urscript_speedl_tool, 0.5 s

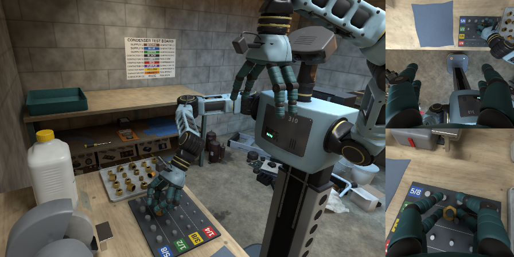R -87 503 574, -45 77 -45, -71 0 70, 21, tips 19 -19 131, 19 19 131, -19 20 131, -19 -20 131. L 152 129 477, 0 100 0, -52 0 86, 112, tips 19 66 131, 19 -66 131, -19 -66 131, -19 66 131. Base. Camera 581, 2 38 92, 100 -5 0

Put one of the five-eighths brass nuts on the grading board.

speedl(in_tool([0.047, -0.095, 0.078, 0.26, -0.01, -0.32]), a=5) # right
rq_move(207) # right
set_thumb([0.000, 0.000, 0.000]) # right
set_index([0.000, 0.000, 0.000]) # right
set_middle([0.000, -0.002, -0.002]) # right
set_ring([0.000, 0.002, -0.001]) # right
speedl(in_tool([0.000, -0.002, 0.000, 0.00, 0.00, 0.00]), a=5) # left
rq_move(0) # left
set_thumb([0.000, 0.000, 0.000]) # left
set_index([0.000, 0.000, 0.000]) # left
set_middle([0.000, 0.000, 0.000]) # left
set_ring([0.000, 0.000, 0.000]) # left
set_base([0.000, 0.000, 0.000])
